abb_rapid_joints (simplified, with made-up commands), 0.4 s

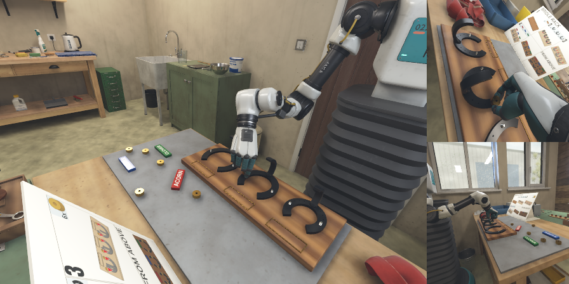R joints 7 19 106 39 -80 -30, 458 -254 52, 0 0 -100, 79 61 0, 8, tips 10 29 124, 16 61 126, 7 44 66, -9 41 58, -21 39 53. Torso joints 442. Base. Camera 910 15 447, -64 -59 -50, -70 71 5
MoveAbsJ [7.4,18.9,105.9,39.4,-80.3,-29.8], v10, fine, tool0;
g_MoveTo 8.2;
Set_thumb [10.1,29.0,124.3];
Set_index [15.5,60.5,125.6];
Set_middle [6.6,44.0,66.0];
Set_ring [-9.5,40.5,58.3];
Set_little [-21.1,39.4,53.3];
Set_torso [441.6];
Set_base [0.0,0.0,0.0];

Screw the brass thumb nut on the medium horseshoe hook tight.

MoveAbsJ [4.9,13.9,108.8,24.9,-77.6,-15.2], v150, fine, tool0;
g_MoveTo 0.0;
Set_thumb [20.8,57.1,114.3];
Set_index [20.4,35.6,114.8];
Set_middle [6.6,45.0,63.1];
Set_ring [-10.0,41.5,56.9];
Set_little [-21.1,40.4,51.6];
Set_base [0.0,-0.1,0.0];
